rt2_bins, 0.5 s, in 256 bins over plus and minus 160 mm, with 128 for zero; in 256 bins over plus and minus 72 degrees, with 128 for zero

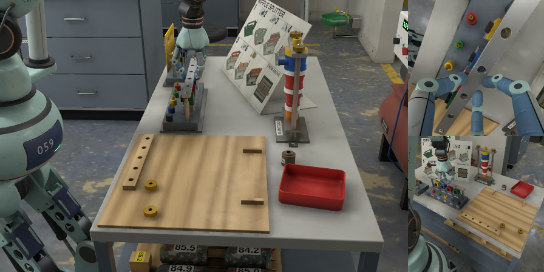R 328 374 121, -4 0 -100, 95 31 -4, 24, tips 0 -25 147, 14 11 144, -14 11 144. Base. Camera 861 -841 634, -34 81 -48, 93 37 -3

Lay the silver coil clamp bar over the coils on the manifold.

0 128 127 118 128 128 128 239 128 128 128 128 128 128 128 128 128 128 128 128
